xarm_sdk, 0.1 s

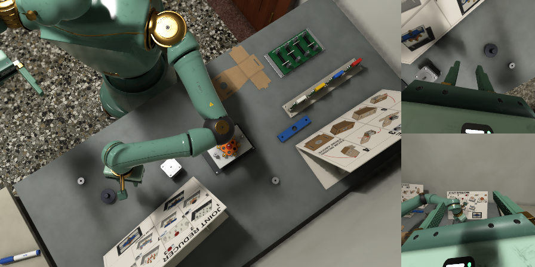R 440 -32 520, 60 78 -15, 79 -57 22, 110. L 543 172 137, 25 -2 -97, 4 -100 3, 38. Base. Camera 588 420 1241, -22 -4 -98, -18 98 0
right.set_servo_cartesian([439.9, -32.1, 519.5, 123.7, -74.8, 109.6])
right.set_gripper_position(850)
left.set_servo_cartesian([543.2, 172.1, 137.4, 178.3, -14.4, 2.5])
left.set_gripper_position(294)
base.move(0.0, 0.0, 0.0)

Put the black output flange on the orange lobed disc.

right.set_servo_cartesian([439.7, -32.0, 519.6, 123.4, -74.8, 110.0])
left.set_servo_cartesian([571.4, 125.8, 127.7, 178.2, -16.9, -3.0])
base.move(0.2, 0.0, 0.0)
